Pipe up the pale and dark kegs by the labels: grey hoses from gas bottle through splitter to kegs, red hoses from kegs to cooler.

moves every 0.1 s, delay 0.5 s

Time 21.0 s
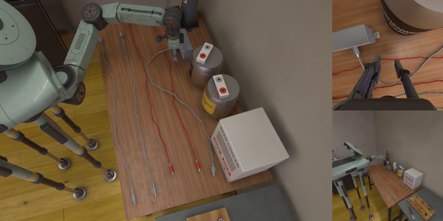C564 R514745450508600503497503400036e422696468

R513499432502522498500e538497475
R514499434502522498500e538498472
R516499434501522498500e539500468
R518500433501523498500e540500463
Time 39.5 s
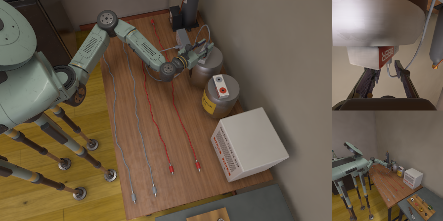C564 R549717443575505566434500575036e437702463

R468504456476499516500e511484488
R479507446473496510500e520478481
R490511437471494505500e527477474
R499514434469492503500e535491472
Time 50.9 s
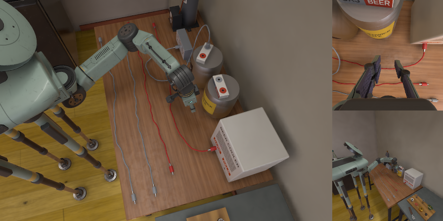C564 R527730375523597506529500404036e464698438

R478496564499479502500e454488520
R479497565499478501500e453488517
R480499565499478501500e459496515
R480501565499478501500e465502513
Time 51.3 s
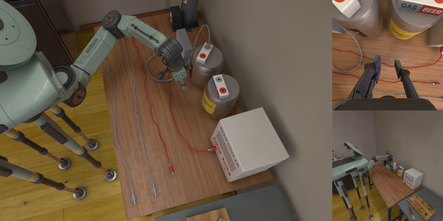C564 R519725398522597507535499406036e446695455

R481504564499478501500e468504511
R481506564499478501500e471505509
R482508566498478501500e474505507
R483509564499479501500e479505505
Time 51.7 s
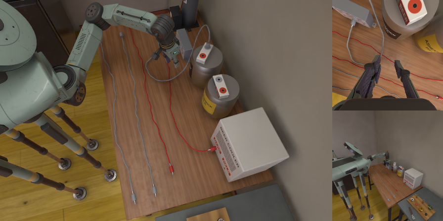C564 R509723429517598511564498423036e427693465

R483511565499478501500e483505504
R483513564499478501500
R484516564499478501500
R485518562499478501500e496508503
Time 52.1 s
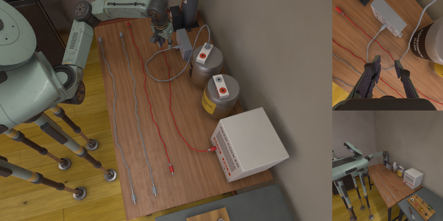C564 R501725456512598514585497447036e413694470

R486521561500478501500e500506502
R486524562500478501500
R489528559499480501500
R490532558499482501500
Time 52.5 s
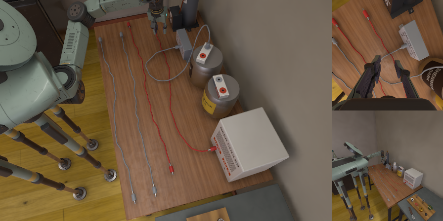C564 R494730484506599514597497477036e405697472

R492535550500487500500
R494536537501492500500e509515501
R497532521
R501525508502499500500
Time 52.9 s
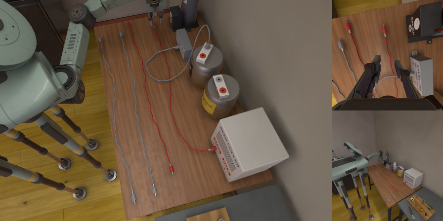C564 R487739510500599512600499509036e405701473

R502517501501500500500
hold
hold
hold
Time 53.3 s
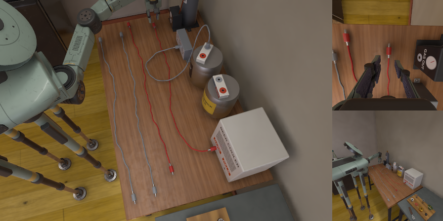C564 R484754529497599510597500526036e411708474

hold
hold
R501504501500501500492
R501509501500502500500
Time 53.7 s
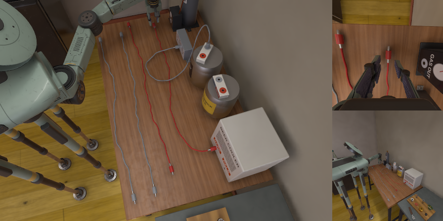C564 R484759529497599511597500526036e411712474

R501515501500502500500
R501518501500502500500
R501519501500502500500
R500518501
R500512500
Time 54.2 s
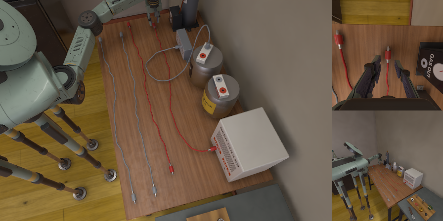C564 R484760530497599512597500525035e411712474

R500508500
hold
hold
R500499500500500500482
